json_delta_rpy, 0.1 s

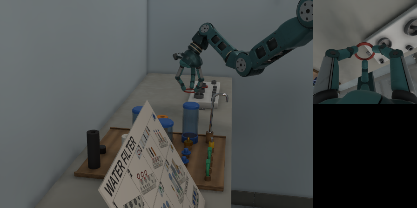R 565 -242 91, -1 0 -100, -78 -63 1, 42, tips 0 -28 152, 26 15 152, -27 15 152. Base. Camera 15 1317 554, 39 -86 -31, -91 -42 1

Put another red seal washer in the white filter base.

{"arm": {"position": {"x": -4.6, "y": -17.7, "z": -0.9}, "grip": 0.19}}
